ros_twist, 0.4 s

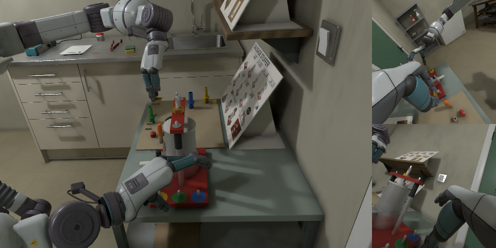R 823 -255 973, 54 51 -67, 63 28 72, 119, tips 21 -14 152, 30 130 154, 6 130 154. L 715 104 1048, 0 -1 -100, -2 100 -1, 3, tips 21 -42 153, 24 -74 155, 9 -56 78. Base. Camera 875 -734 1419, -6 86 -51, 100 4 -6

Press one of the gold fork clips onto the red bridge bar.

right_twist: {linear: {x: 0.000, y: 0.000, z: 0.000}, angular: {x: 0.00, y: 0.00, z: 0.00}}
right_gripper: {position: 0.119}
right_thumb: {thumb_x: 0.000, thumb_y: 0.000, thumb_z: 0.000}
right_index: {index_x: 0.000, index_y: 0.000, index_z: 0.000}
right_middle: {middle_x: 0.000, middle_y: 0.000, middle_z: 0.000}
left_twist: {linear: {x: 0.107, y: -0.163, z: 0.118}, angular: {x: 0.00, y: -0.01, z: 0.20}}
left_gripper: {position: 0.000}
left_thumb: {thumb_x: 0.004, thumb_y: 0.000, thumb_z: 0.001}
left_index: {index_x: 0.000, index_y: 0.000, index_z: 0.000}
left_middle: {middle_x: 0.000, middle_y: 0.000, middle_z: 0.000}
cmd_vel: {linear: {x: 0.000, y: 0.000}, angular: {z: 0.000}}
